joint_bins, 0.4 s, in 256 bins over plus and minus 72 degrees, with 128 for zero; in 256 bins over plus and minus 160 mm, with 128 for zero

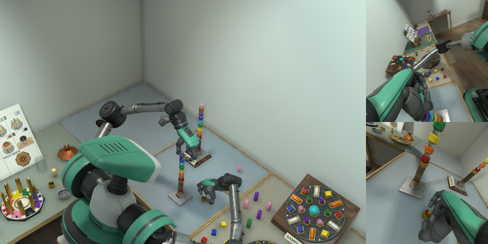R joints 84 48 -65 99 104 -73 -31, 513 -92 783, -20 3 -98, 18 98 0, 22, tips 16 21 106, 17 73 108, 7 44 74, -10 40 66, -21 39 60. L joints 126 31 -71 97 124 -78 2, 425 -41 1056, -24 -5 -97, -22 98 0, 3, tips 17 -34 106, 18 -60 108, 6 -45 66, -10 -41 60, -22 -41 54. Torso joints 109. Base. Camera -437 -871 2257, 55 54 -64, 72 -69 4

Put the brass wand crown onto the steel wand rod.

127 128 128 127 128 128 127 58 128 128 128 128 128 128 128 128 128 128 128 128 128 128 128 124 131 130 119 134 117 109 0 128 128 128 128 128 128 128 128 128 128 128 128 128 128 128 129 128 128 128
